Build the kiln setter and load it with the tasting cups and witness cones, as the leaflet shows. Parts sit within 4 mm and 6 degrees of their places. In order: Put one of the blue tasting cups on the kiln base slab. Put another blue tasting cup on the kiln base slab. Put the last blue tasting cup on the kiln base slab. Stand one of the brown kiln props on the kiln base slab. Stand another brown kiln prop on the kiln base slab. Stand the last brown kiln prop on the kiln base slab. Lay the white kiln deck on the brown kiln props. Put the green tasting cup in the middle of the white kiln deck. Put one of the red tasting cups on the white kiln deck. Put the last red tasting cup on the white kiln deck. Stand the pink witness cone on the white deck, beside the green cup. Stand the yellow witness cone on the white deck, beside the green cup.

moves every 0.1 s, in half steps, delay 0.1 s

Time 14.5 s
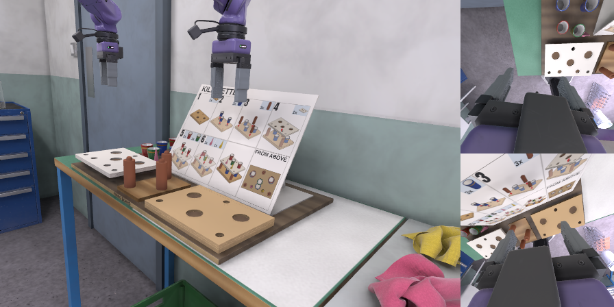C514 R496513434500600500555500416094e448446367 L397513509500600500555500416094e375426435

hold
R506500494 L507504500501502498500
R516500484 L518512498502506494494
R532502471 L538524497504514491500
R547504455 L558536496506522484495
R565504440 L577546496508528481500
R578506427 L590554495508532477495
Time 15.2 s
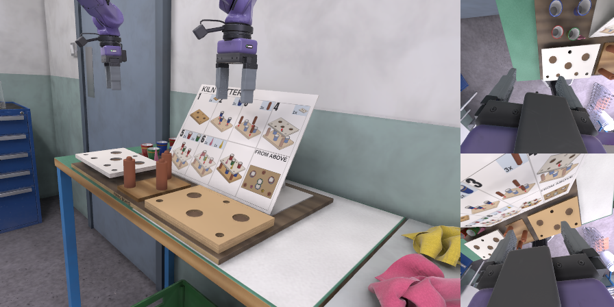C514 R502514429500600500555500416094e452445363 L404518509507600502546499411084e375427437

R587506421 L598558494511536473500
R589506418 L601558493512536472495e507512541
R589506418 L601558493512538472500
R588506415 L602558491507536471495
R583510423 L602560491505538472500
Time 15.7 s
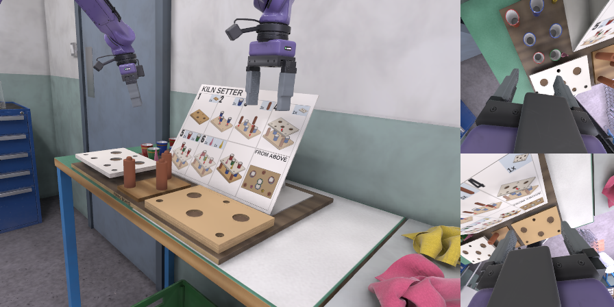C514 R521515411500600500555500416094e461449355 L425530508527596505521499402069e377430447

R572516433 L603560490501536469495
R551524452 L600560490501538469500
R531530472 L600558490500536468496e504556592
R512528489 L592556489500534471500e507564587
L580554491501530474500
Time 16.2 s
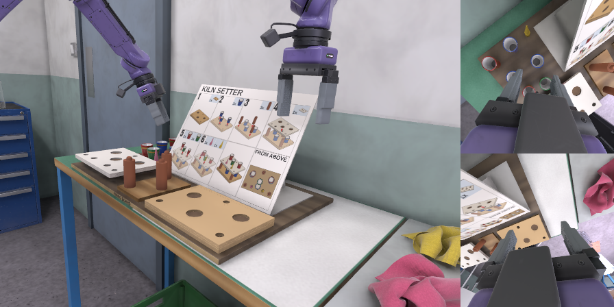C514 R534520400500600500555500416094e466454351 L448544505547588495492499400060e378440466

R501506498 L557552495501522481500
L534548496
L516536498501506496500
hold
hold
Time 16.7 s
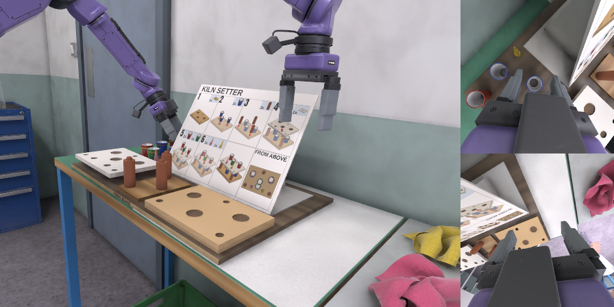C514 R534521399500600500555500416094e466454351 L457554504554583489480500402060e379449475

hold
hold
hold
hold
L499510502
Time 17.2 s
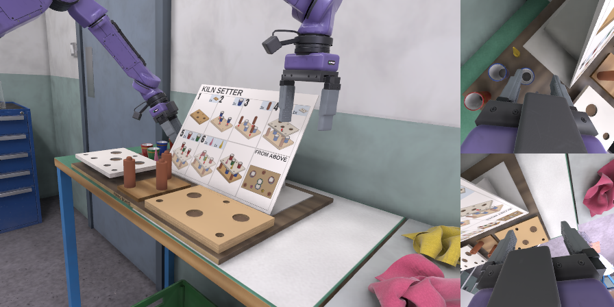C514 R534521399500600500555500416094e466454351 L458555504555583489479500402060e379450476

L499522502
L499538502
L501544503
L499544502
L500536500
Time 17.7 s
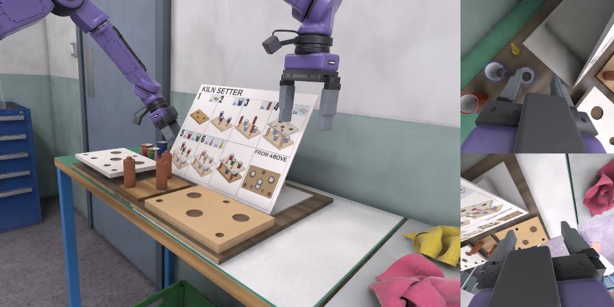C514 R534521399500600500555500416094e466454351 L458560505555583489479501402060e380454479

L499534497497500501500
L502532497496500502460
L502530497493500503460
L502508501496500502460
L496508495496500502480
